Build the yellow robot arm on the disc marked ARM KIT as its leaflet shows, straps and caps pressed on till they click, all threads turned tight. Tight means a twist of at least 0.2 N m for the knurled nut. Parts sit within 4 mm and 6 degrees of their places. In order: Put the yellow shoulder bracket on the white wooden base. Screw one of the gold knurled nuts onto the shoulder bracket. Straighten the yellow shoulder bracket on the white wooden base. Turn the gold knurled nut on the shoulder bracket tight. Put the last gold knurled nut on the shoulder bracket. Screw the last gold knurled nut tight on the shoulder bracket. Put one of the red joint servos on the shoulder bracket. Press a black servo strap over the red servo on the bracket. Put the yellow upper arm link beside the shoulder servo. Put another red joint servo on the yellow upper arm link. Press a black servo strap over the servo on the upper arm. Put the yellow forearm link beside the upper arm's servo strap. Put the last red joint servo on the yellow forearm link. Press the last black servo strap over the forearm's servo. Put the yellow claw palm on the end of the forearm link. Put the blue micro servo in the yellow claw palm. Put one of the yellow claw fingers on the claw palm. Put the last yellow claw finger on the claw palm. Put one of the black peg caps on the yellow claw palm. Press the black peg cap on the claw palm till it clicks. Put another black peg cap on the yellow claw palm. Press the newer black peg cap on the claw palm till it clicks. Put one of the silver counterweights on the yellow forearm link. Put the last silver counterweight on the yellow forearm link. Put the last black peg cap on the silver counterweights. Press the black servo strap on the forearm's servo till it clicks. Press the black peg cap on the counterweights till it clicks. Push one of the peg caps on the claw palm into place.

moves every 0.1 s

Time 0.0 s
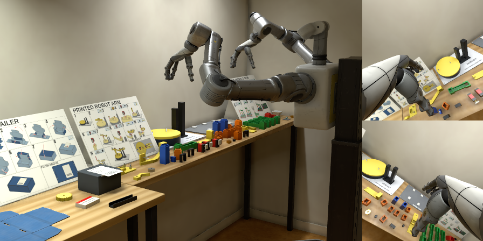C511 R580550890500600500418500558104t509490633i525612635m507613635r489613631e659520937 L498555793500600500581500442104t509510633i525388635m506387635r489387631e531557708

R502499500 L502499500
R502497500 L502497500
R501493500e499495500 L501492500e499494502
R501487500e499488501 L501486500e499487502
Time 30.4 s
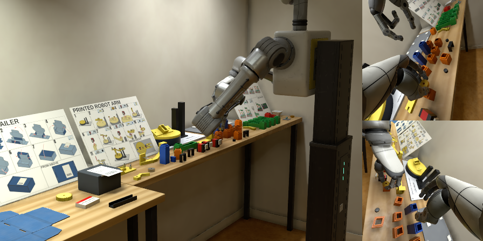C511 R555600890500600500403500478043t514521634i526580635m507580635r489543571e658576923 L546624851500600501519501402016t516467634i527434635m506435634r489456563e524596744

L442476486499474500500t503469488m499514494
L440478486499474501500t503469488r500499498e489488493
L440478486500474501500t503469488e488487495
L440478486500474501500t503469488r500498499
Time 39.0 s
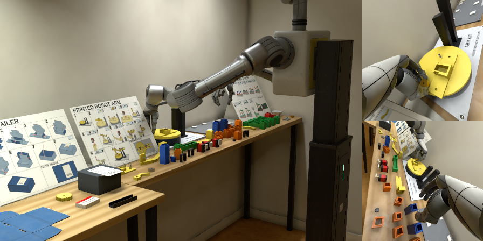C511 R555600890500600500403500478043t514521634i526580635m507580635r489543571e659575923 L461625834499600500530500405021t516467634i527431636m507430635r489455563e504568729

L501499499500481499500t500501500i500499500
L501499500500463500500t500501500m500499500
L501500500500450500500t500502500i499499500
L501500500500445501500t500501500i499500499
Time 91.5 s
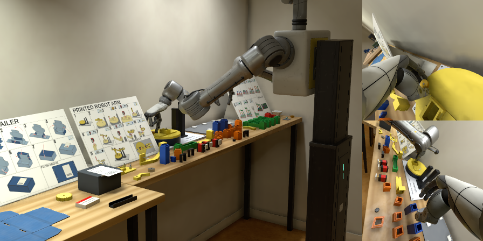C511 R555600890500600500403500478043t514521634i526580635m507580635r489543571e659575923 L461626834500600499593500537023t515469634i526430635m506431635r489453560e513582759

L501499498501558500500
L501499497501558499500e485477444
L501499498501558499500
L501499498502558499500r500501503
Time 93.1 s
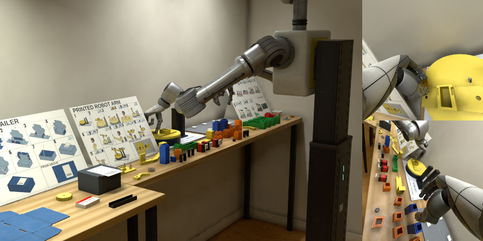C511 R555599890500600500402500478043t514521634i526580635m507580635r489543571e659575923 L461626834501600501600499493018t516466634i526432635m506432635r489455563e508577744

L500498500498441501500t500489496i499506498m501503498e515514566
L500498500498446501500t500492498i499503499m500502499
L500498499498460501500t500498500i500501500m499500500r500500501
L501498499499479501500t500499500i500499500m499500500
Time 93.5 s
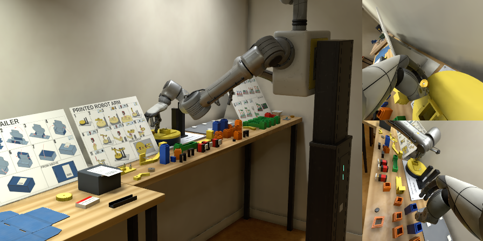C511 R555600890500600500403500478043t514521634i526580635m507580635r489543571e658575923 L461626834500600501578499563020t515468634i526432635m506432634r489455562e515582767

L501498499499501500500t500499500i500498500m500499500
L500499498499522500500t500500499m500499500e492496479
L500499498500541500500i500499500m500499500
L501499498500553500500i500499500m500499500e484489444
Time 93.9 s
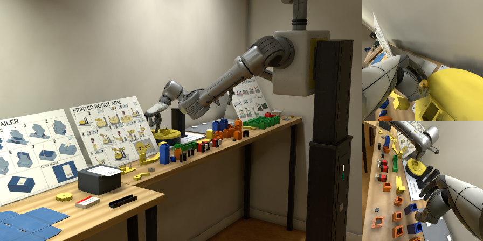C511 R555600890500600500403500478043t514521634i526580635m507580635r489543571e659575923 L461626834500600500592500539023t515470634i526430635m506431635r489455562e512581759

L501499497500558500500t500499500
L501500497501559499500
L501499498501559499500e486473450
L501499498502558499500
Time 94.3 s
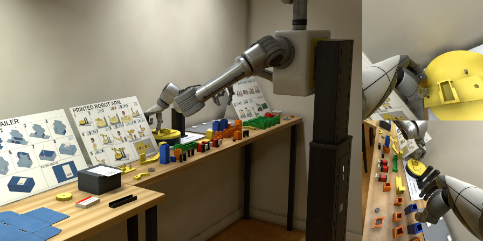C511 R555599889500600500403500478043t514521634i526580635m507580635r489543571e659575923 L461626834500600498589500455023t515469634i526429635m506430635r489455562e505572736

L501498498502557499500
L500497499502553499500t500500501i499500500m501501501r500502509
L500496499502539499500t500501501i500501500m501499501e484461498
L500496499502522499500t500496499i500503499m501502499r500501506e490475503
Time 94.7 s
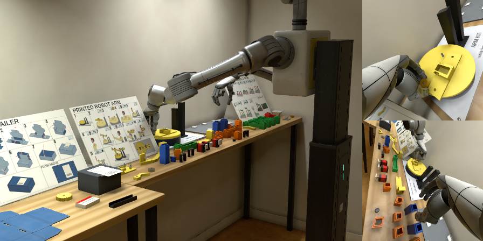C511 R555600889500600500402500478043t514521634i526580635m507580635r489543571e659575923 L461626834499600499536499407024t515469634i525428635m507429636r489457570e499556729

L501498499501500499500t501490497i500506499m500505498r500499498e498497503
L501499500501480499500t501485495i499508498m500507497r500500497
L502499500501462500500t501487496r500500497
L502499500500449500500t501487497i499508498m500507498r500500497
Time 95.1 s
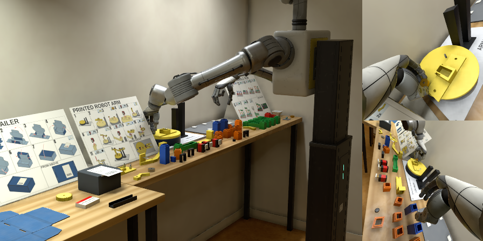C511 R555599889500600500403500478043t514521634i526580635m507580635r489543571e659575923 L461626833500600500556500417019t516465633i526430635m507431635r489457568e501561728

L501499501500443501500t501487497r500500497
L501499501500442501500t501487497i498509498r500500497
L500499501500441501500t501486496i498508498r500499497e513528551
L500499501499441501500t501487496i499507498m499505498r500499497
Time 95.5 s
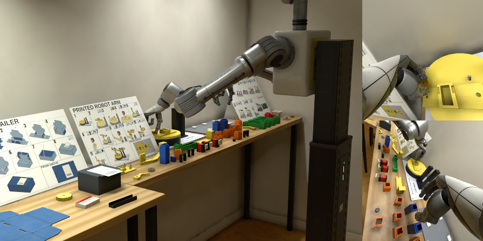C511 R555599889500600500402500478043t514521634i526580635m507580635r489543571e659575923 L461626834501600501599499488018t516466634i526431635m507432635r489456564e507576742

L500499501498441501500t501489496i499505498m499503498
L500499500498444501500t500490497i499504499m500502499r500499498e515508566
L500499500498457501500t501490497i499503499m500501499
L500498499498472501500t501485496i499505499m500503499r500498499
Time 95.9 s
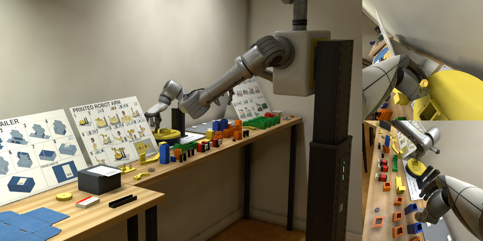C511 R555600890500600500403500478043t514521634i526580635m507580635r489543571e658575923 L461626834500600501579499561019t516467634i525431635m507432634r489455561e514581766

L500498499499486501500t501484495i499506498
Lt501483495i499507498m500505498
Lt501484495
Lt501484495
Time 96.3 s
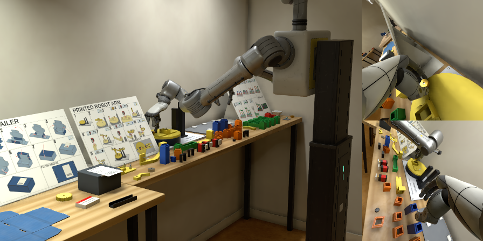C511 R555599890500600500403500478043t514521634i526580635m507580635r489543571e659575923 L462626834500600500571500570018t516466633i525431635m507432634r489453560e515581770

Lt501488497i499506499m500504499
L499499498500499500500t500496499i500502500m500501500
L499499498500501500500t500501500i500499500m500499500
L500499499500510500500
L500499499500523500500i500499500m500499500
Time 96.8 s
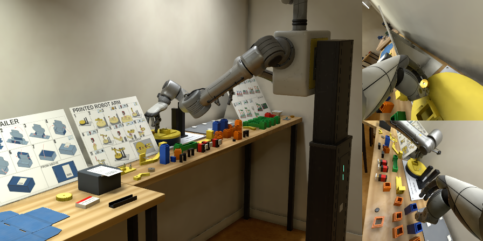C511 R555600890500600500403500478043t514521634i526580635m507580635r489543571e659575923 L461626834500600500578500562022t515468634i525430635m507431635r489453560e514581769

L500499498501539500500t500500499i500499500m500499500e487495458
L500499498501551500500
L501499497501557500500e483484441
L501499497501559500500t500499500
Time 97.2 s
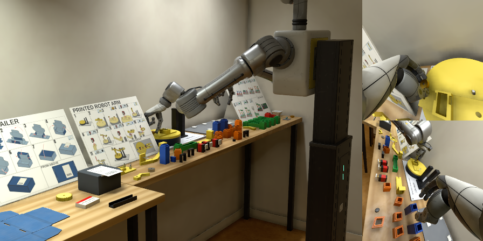C511 R555600889500600500403500478043t514521634i526580635m507580635r489543571e659575923 L461626834499600499600501491023t515469633i525429635m507430635r489453560e508577748

L501499498501559499500
L501499498501558499500e486468459
L501498498501557499500
L501497499502555499500t500502501i500502500m500499501r500503511
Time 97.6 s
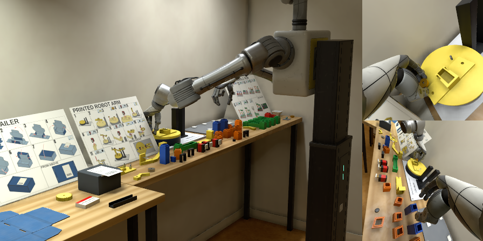C511 R555599889500600500402500478043t514521634i526580635m507580635r489543571e659575923 L462626834499600498558499418024t515469633i525428636m507430635r489454561e502564730

L500497499503542499500t500499501i500501500
L500497499502526499500t500497500i500503499m500502499r500502507
L501497499501504499500t501490498i499506498m500505498r500500499
L501498499501484499500t501486496i499509498m500508497r500500497
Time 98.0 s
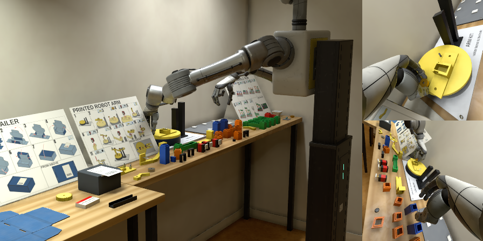C511 R555600890500600500403500478043t514521634i526580635m507580635r489543571e659575923 L461626834499600500535500406020t516466633i526430635m507430635r489456569e498554728

L502499500500465499500t501488496i499508498r500500497
L501499500500451500500t501487496i499510498m500509497r500500497
L501499501500444501500t500488496r500500497e515539524
L501498501500442501500t500488496r500500497
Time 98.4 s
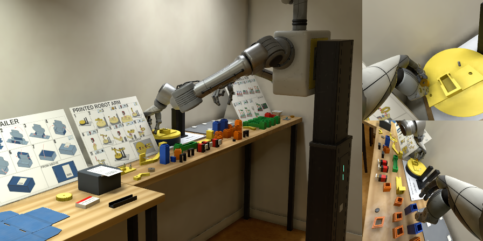C511 R555599889500600500402500478043t514521634i526580635m507580635r489543571e659575923 L461626834501600500588499453018t516465633i527431636m507432635r489456565e504568732

L500498501500441501500t500488496m500507498r500499497
L500498500499441501500t501488496i498507497m500506498r500499497e513523558
L500498500499441501500t501488497i498505498m500504499
L500498500499442501500t501490498m500503499r500499498
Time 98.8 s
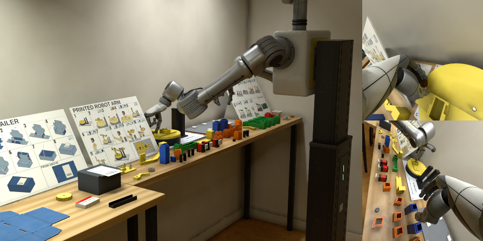C511 R555600890500600500403500478043t514521634i526580635m507580635r489543571e658575923 L461626834501600502593499537018t516468634i526433635m507433635r489455562e510579754

L501498500498453501500t500495499i500502500m500501500r500499500e513503556
L501498500498470501500t500499500i501500501m500499500r500500501
L501498499499493501500t500500499i500499500
L500498499499514501500t500500499i500499500m500499500r500501501
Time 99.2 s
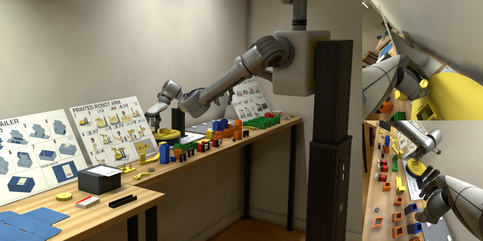C511 R555600890500600500403500478043t514521634i526580635m507580635r489543571e658575923 L461626834500600501578500563021t515469634i526431636m507431635r489455562e514581768

L500499498500534500500t500501500i500499500
L501499498500549500500i500499500m500499500e485491449
L501499497500556500500m500500499
L501499498501558499500e485479443
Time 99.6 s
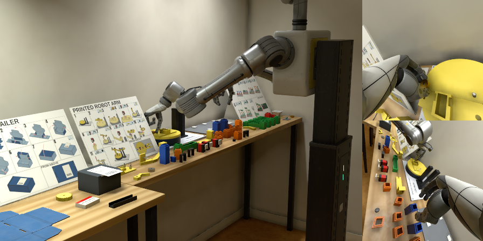C511 R555599889500600500402500478043t514521634i526580635m507580635r489543571e659575923 L461626834499600499600500495023t515470634i526430636m507431635r489456563e508577749

L501500498501559499500
L501499498501559499500t500499500
L501498498502557499500e485462468
L501497499502555499500t500500501i499501500m500499501r500501505
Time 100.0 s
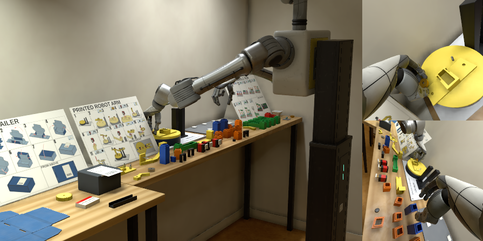C511 R555599889500600500402500478043t514521634i526580635m507580635r489543571e659575923 L461626834499600498561499421023t515469634i527429636m507430634r489456563e502564730

L500497499502545499500m500498501r500501508
L500497499502530499500t500495499i499504499m500501500
L501497499502509499500t501489497i499507498m500505498r500499500
L501498499501488499500t501484495i499509497m500508497r500500497
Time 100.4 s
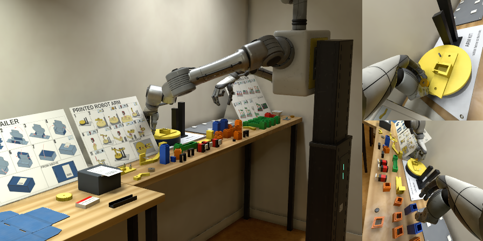C511 R555600890500600500403500478043t514521634i526580635m507580635r489543571e659575923 L461626833499600500534500406020t516466634i526430635m507430635r489456569e498553729

L502498500500468499500t501486495i498509497r500500497
L502498500500453500500t501486495i498510497m499508497r500500497
L501498501500445501500t501487496r500500497
L501498501500442501500t501487496r500500497e513536535
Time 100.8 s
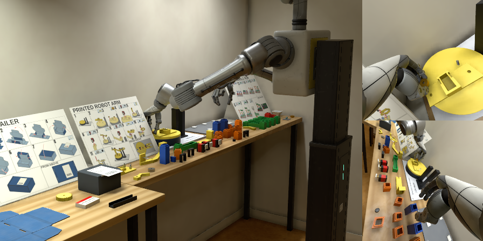C511 R555599889500600500402500478043t514521634i526580635m507580635r489543571e659575923 L462626834501600500586499449018t516465633i526431635m506431634r489456565e503567732

L500498501500441501500t501486496m500507498r500499497
L500498501500441501500t501486496r500499497
L500498500499441501500t501485496m501505499e514518562
L499497500498442501500t501485496i499508498r500499498
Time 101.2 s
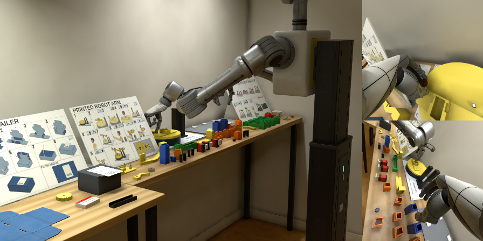C511 R555599890500600500402500478043t514521634i526580635m507580635r489543571e658575923 L461626834501600502594499533018t516467634i526432635m507432635r489455562e509578752

L500497500498451501500t500486496i499507499m500503499
L501498500498466501500t500487496i499504499m500502499r500498499
L500498499499481501500t500490497i499503499m500501499
Lt500493498i499503499m500501499
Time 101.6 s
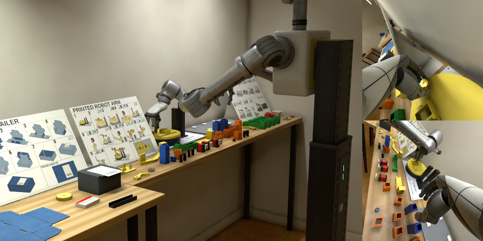C511 R555600890500600500403500478043t514521634i526580635m507580635r489543571e658575923 L461626834500600501571499570019t516467634i526432635m507432635r489453560e514581769

Lt500494498i499502499m500500499
Lt500493498m500501500r500500501
Lt500491498i499503499
Lt500496499i500502500m500501500r499500500
L500498499500499500500t500501500i501500500m500500499r500500499
L500498499500506500500i500499500m500499500
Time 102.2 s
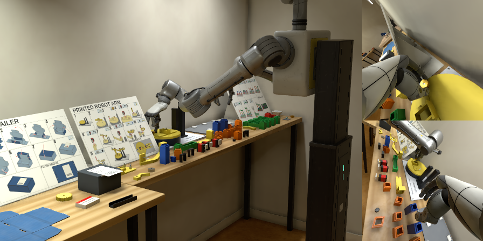C511 R555600890500600500403500478043t514521634i526580635m507580635r489543571e659575923 L461626834500600500571500570021t515469634i526432635m507431635r489453560e514580770

L501499499500517500500m500499500e492497483
L501500498500533500500t500501500i500498500m500499500
L500499498500548500500m500499500
L500499497500556499500i500499500e484485442
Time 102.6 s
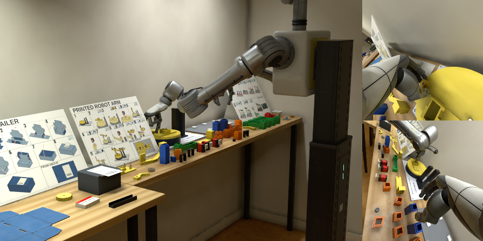C511 R555600890500600500403500478043t514521634i526580635m507580635r489543571e659575923 L461626834499600500595501531024t515470634i526430635m507430635r489453560e510579756

L501499497501558499500
L501499498501558499500i500499500r500501503e486475447
L502499498501558499500
L501498499502558499500i500499500r500502505
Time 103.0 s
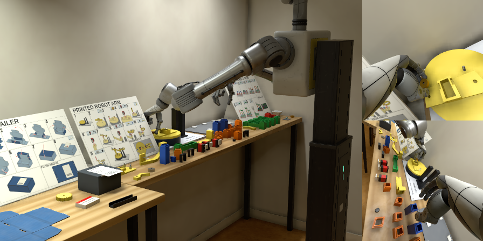C511 R555600889500600500403500478043t514521634i526580635m507580635r489543571e659575923 L461626834500600498585499448025t515470634i526429635m507429635r489454562e503569734

L501498498502557499500m500499500r500502505e484457479
L500497498502548499500t501497500r500502508
L499496499502533499500i499502500m500501500r500501505
L500497500502513499500t501492498i499505499m500504499r500500501
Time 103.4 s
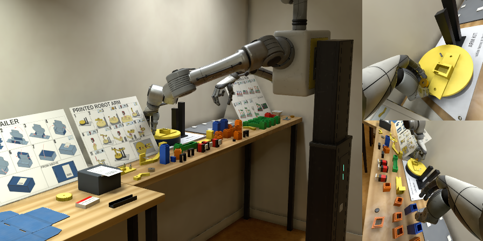C511 R555600889500600500402500478043t514521634i526580635m507580635r489543571e659575923 L461626834499600499532499405024t516468634i526428636m506428635r489457570e497552729

L501498499501492499500t501487496i499508498m500507498r500500497
L502499499500472499500t501489497
L502499500500454500500t500489497i499508498r500500497
L501499501501444501500t500488497m500506498r500500497
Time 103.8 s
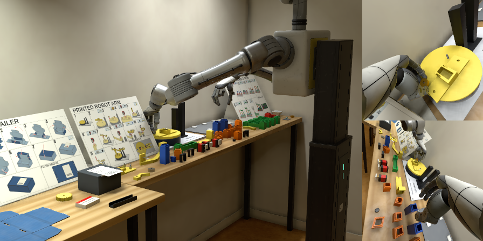C511 R555599889500600500403500478043t514521634i526580635m507580635r489543571e659575923 L461626833501600499564499423018t516465633i526429635m507431634r489457567e501561729

L501499501501441501500t500488496r500500497e514538533
L500499501500441501500t501486496i498510498m500506498r500499497
L500498501499441501500t501486496r500499497
L500498501498441501500t501485495r500499497e514520563
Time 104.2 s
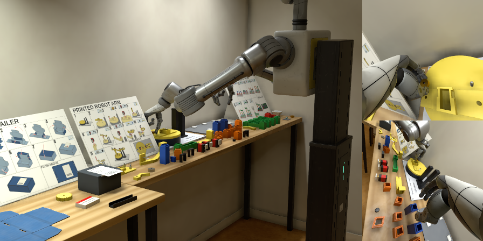C511 R555599890500600500402500478043t514521634i526580635m507580635r489543571e659575923 L461626834501600502600499500018t516466634i526431636m507433634r489456563e507576745

L500498501498442501500t501486496i499507498m500504499r500499498
L500498500498450501500t500492498i500503499m500502499r500499500
L500498499498465501500t500499500i500499500m500499500r500501502
L500498499499486501500t500499500
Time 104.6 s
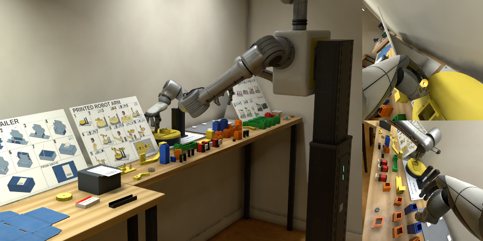C511 R555600890500600500403500478043t514521634i526580635m507580635r489543571e658575923 L461626834500600501576499565020t516468634i526431636m507432634r489455562e513580767

L500499499499508500500t500500499i500499500m500499500e495495495
L500499498500528500500i500499500m500499500
L500499498500545500500t500500499i500498500m500498500
L501499498500555500500e484486444
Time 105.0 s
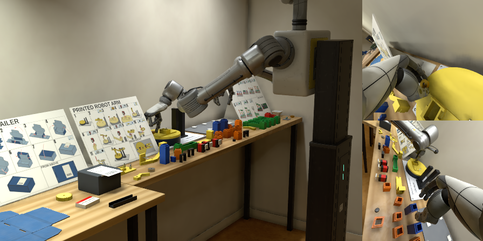C511 R555600890500600500403500478043t514521634i526580635m507580635r489543571e659575923 L461626834500600500594500534023t515469633i526429636m507430634r489456563e510578756

L501499498500558500500
L501499497501559499500t500500501
L501500498501559499500m500501500e487470453
L501499498502558499500i500499500m500499500r500500503
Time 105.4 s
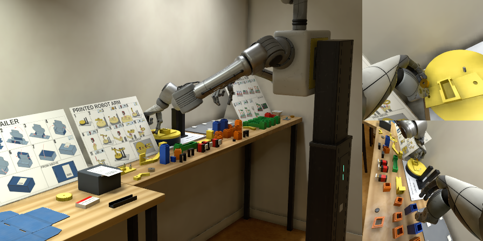C511 R555599889500600500403500478043t514521634i526580635m507580635r489543571e659575923 L461626834499600498586500450024t515470634i526428636m507430634r489456563e503568734

L501498498502555499500
L500497499502548499500t500497500i500504500m500499501r500500507
L500496499502535499500t500496499i500503499m500501500
L500496499502518499500t501491498i499506499m500504499r500500502
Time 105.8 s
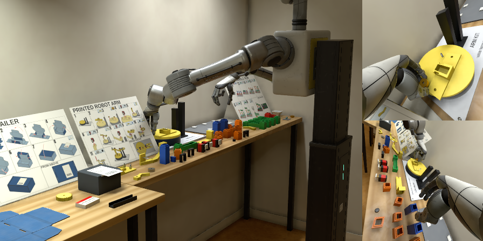C511 R555600889500600500402500478043t514521634i526580635m507580635r489543571e659575923 L461626834499600499534500406022t516467634i526429636m507428635r489456570e498553729

L500498499501496499500t501486496i499507498m500507498r500500497
L501499500500476499500t501487496i499508498
L502499500500457500500t501488497r500500497
L501499500500446501500t501487496i498508497m499507497r500500497e514540516
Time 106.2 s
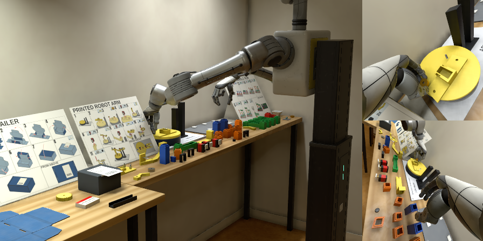C511 R555599889500600500403500478043t514521634i526580635m507580635r489543571e659575923 L461626834501600500560499420019t516465633i526430636m507430635r489456567e500560729

L501499501500442501500t500488496r500500497
L500498501500441501500t500488496m500505498r500499497
L500498501499441501500t500487496i499507498r500499497e512526553
L500498500499442501500t501486495r500499497
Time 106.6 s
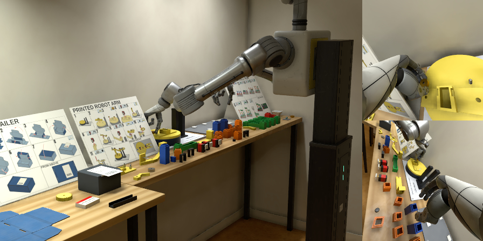C511 R555599890500600500402500478043t514521634i526580635m507580635r489543571e659575923 L462626834501600501600499495018t516466634i526431635m506432634r489455563e506574744

L499498500499442501500t501485495
L499498500498447501500t501485495r500499499e515508562
L500498499498462501500t501484495m500503499r499498499
L500497499498477501500t501484495
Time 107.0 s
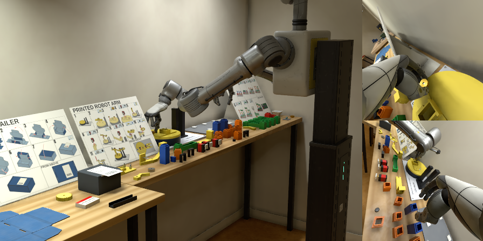C511 R555600890500600500403500478043t514521634i526580635m507580635r489543571e658575923 L461626834500600501577499564018t516466634i526432635m507432634r489454561e512579766

L500498498499490500500t501485496
L500498498t501485496
Lt501485495
Lt501485495
Lt500491497i499504499m500502499
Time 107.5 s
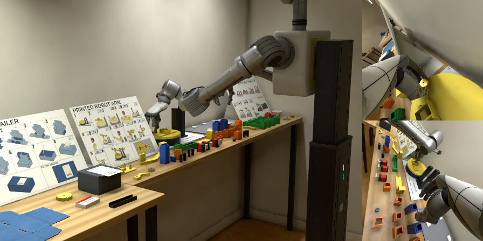C511 R555600890500600500403500478043t514521634i526580635m507580635r489543571e659575923 L462626834500600501571500570018t516466634i526431635m507431634r488453560e513579769

L499498498499499500500t500499500i500501500m500501500
L499498498500503500500t500501500i500499500m500499500
L500498498500514500500
L500498498500528500500t500500499i500499500m500499500
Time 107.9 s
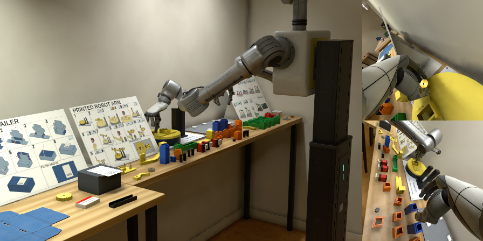C511 R555600890500600500403500478043t514521634i526580635m507580635r489543571e659575923 L461626834500600500580500560022t515469634i526430635m507430635r488453560e512579767

L500499498500544500500t500499500i500499500m500499500e485491455
L501500498500554500500
L501500497501558499500e484481442
L501500498501559499500
